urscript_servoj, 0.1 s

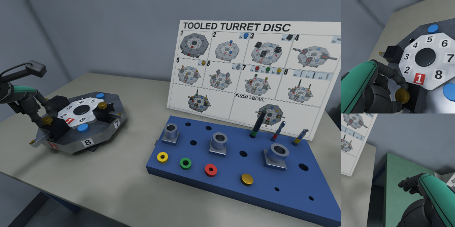R joints 116 87 -56 118 84 -112 48, 372 -401 306, 0 1 -100, 90 -43 0, 96, tips 15 -12 123, 21 106 124, 4 106 125, -13 107 122, -28 104 102. L joints 98 118 -78 131 66 -78 59, 351 507 105, 0 0 -100, -72 -69 0, 4, tips 2 -32 125, 30 -59 126, 7 -45 69, -10 -42 62, -22 -41 56. Torso joints 219. Base. Head 17 32. Camera 153 26 384, 72 25 -65, 29 -96 -5
servoj([2.0167, 1.5220, -0.9741, 2.0611, 1.4654, -1.9599, 0.8408]) # right
rq_move(0) # right
set_thumb([0.015, -0.012, 0.123]) # right
set_index([0.021, 0.106, 0.124]) # right
set_middle([0.004, 0.106, 0.125]) # right
set_ring([-0.013, 0.107, 0.122]) # right
set_little([-0.028, 0.104, 0.102]) # right
servoj([1.7029, 2.0590, -1.3569, 2.2852, 1.1584, -1.3598, 1.0239]) # left
rq_move(244) # left
set_thumb([0.002, -0.032, 0.125]) # left
set_index([0.030, -0.059, 0.126]) # left
set_middle([0.007, -0.045, 0.069]) # left
set_ring([-0.010, -0.042, 0.062]) # left
set_little([-0.022, -0.041, 0.056]) # left
set_torso([0.219])
set_base([0.000, 0.000, 0.0000])
set_head([0.2998, 0.5553])

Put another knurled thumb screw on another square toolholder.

servoj([1.7027, 2.0606, -1.3583, 2.2844, 1.1575, -1.3577, 1.0222]) # left
rq_move(237) # left
set_thumb([-0.001, -0.030, 0.124]) # left
set_index([0.033, -0.061, 0.125]) # left
set_middle([0.007, -0.045, 0.068]) # left
set_ring([-0.010, -0.042, 0.061]) # left
set_little([-0.021, -0.041, 0.055]) # left
